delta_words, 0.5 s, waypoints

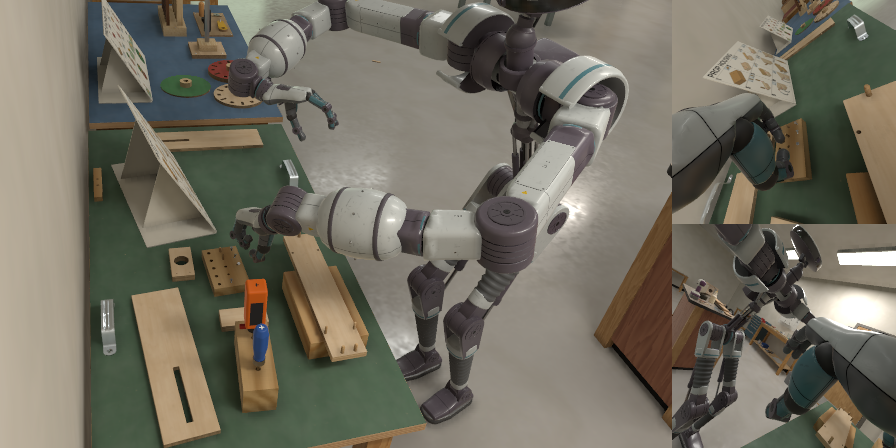R 52 852 1587, 60 77 -23, 70 -64 -31, 96, tips 21 0 153, 29 117 155, 6 117 154. L -92 988 1169, -16 99 -1, 63 9 -77, 3, tips 24 -41 133, 27 -75 135, 8 -54 93. Base. Camera 1888, 8 60 80, 99 -13 0

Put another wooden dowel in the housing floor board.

R near 1 tipaway 0 open 1t500500500i500500500m500501501 L left 69 down 34 away 52 ccw 8 tipleft 1 close 1t500500500i500500500m500500499 B500500500
